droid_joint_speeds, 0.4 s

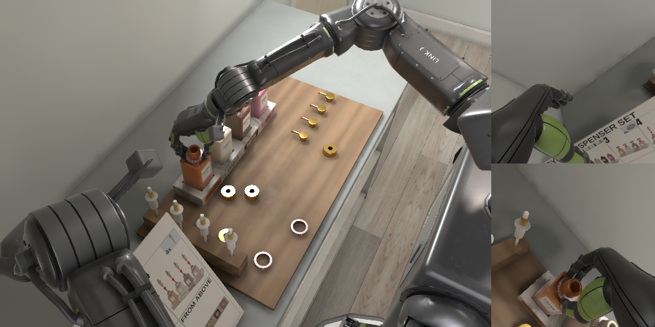R joints 105 23 -112 85 77 -50 54, 593 -49 142, -2 1 -100, 95 31 -2, 33, tips 15 23 124, 24 72 125, 6 72 125, -11 43 57, -22 42 52. L joints -12 125 35 95 112 -70 25, 467 355 411, 0 0 -100, -100 0 0, 96, tips 15 12 123, 21 -106 124, 4 -106 125, -13 -107 122, -28 -104 102. Torso joints 441. Base. Camera 158 455 920, 32 -54 -78, -86 -51 -1

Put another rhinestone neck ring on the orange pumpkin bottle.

[0.02, 0.01, 0.02, 0.01, 0.03, -0.03, -0.02, 0.52, 0.000, -0.030, 0.002, 0.001, 0.022, 0.001, 0.000, 0.023, 0.001, 0.000, -0.001, 0.005, 0.001, 0.000, 0.004, 0.00, 0.00, 0.00, 0.00, 0.00, 0.00, 0.00, 0.00, 0.000, 0.000, 0.000, 0.000, 0.000, 0.000, 0.000, 0.000, 0.000, 0.000, 0.000, 0.000, 0.000, 0.000, 0.000, 0.000, 0.000, 0.000, 0.000]
